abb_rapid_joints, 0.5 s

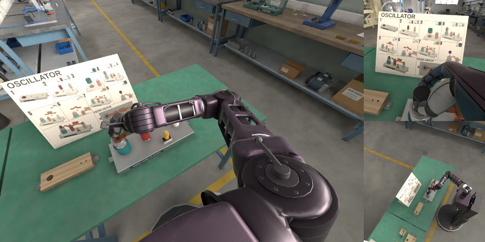R joints 62 37 -74 128 29 -74 111, 470 24 1000, 12 60 -79, 98 -19 0, 25, tips 12 20 104, 19 57 105, 5 58 105, -9 36 47, -18 35 43. Torso joints 691. Base. Head -32 52. Camera 115 -42 1405, 52 -33 -79, -53 -85 0
MoveAbsJ [62.3,37.1,-73.8,128.1,28.7,-74.1,111.1], vmax, fine, tool0;
g_MoveTo 25.0;
Set_thumb [12.3,19.8,104.4];
Set_index [19.4,56.8,105.4];
Set_middle [5.3,58.0,105.4];
Set_ring [-8.9,35.8,47.1];
Set_little [-18.4,35.1,43.0];
Set_torso [691.3];
Set_base [0.0,0.0,0.0];
Set_head [-32.1,52.0];

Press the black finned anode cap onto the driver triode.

MoveAbsJ [60.9,37.0,-74.4,127.5,26.9,-73.2,111.1], vmax, fine, tool0;
g_MoveTo 10.5;
Set_thumb [13.5,35.4,100.4];
Set_index [18.6,49.8,103.6];
Set_middle [4.9,49.9,102.5];
Set_ring [-9.0,36.0,46.7];
Set_little [-18.1,35.1,43.2];
Set_base [-0.1,0.0,0.0];
